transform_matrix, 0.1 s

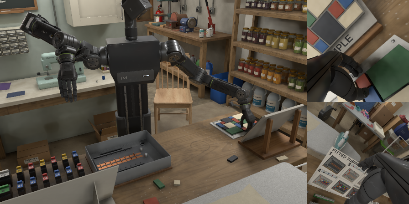R 490 -287 461, 0 0 -100, 100 0 0, 81, tips 13 -10 103, 18 89 104, 3 90 105, -11 90 102, -24 88 86. L 210 618 26, -20 -5 -98, -95 -23 21, 32, tips 12 -17 104, 20 -62 105, 6 -61 105, -8 -34 55, -18 -33 50. Base. Camera 1478 -191 837, -90 19 -41, 22 98 -3
right matrix: 0.000 1.000 -0.002 0.490 1.000 0.000 0.000 -0.287 0.000 -0.002 -1.000 0.461; gripper: 0.081; thumb: 0.013 -0.010 0.103; index: 0.018 0.089 0.104; middle: 0.003 0.090 0.105; ring: -0.011 0.090 0.102; little: -0.024 0.088 0.086
left matrix: 0.240 -0.950 -0.201 0.210 -0.971 -0.235 -0.049 0.618 0.000 0.207 -0.978 0.026; gripper: 0.032; thumb: 0.012 -0.017 0.104; index: 0.020 -0.062 0.105; middle: 0.006 -0.061 0.105; ring: -0.008 -0.034 0.055; little: -0.018 -0.033 0.050
base: 0.000 0.000 0.000

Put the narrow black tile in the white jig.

right matrix: 0.000 1.000 -0.003 0.490 1.000 0.000 0.001 -0.287 0.001 -0.003 -1.000 0.461
left matrix: 0.240 -0.950 -0.201 0.210 -0.971 -0.235 -0.049 0.617 -0.001 0.207 -0.978 0.035; index: 0.020 -0.061 0.105; ring: -0.008 -0.034 0.054; little: -0.017 -0.033 0.050
